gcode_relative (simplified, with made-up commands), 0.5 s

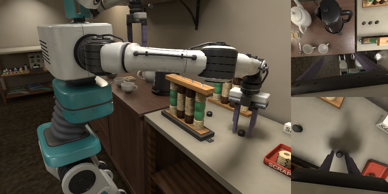R 540 -423 23, 0 0 -100, 24 -97 0, 46. L 400 140 314, 0 0 -100, 0 -100 0, 128. Base. Camera -153 -771 443, 51 78 -37, 83 -56 -2

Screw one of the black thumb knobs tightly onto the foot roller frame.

T1 G91 G1 X0.0 Y0.1 Z-7.9 A0.0 B0.1 C0.0 S0.4
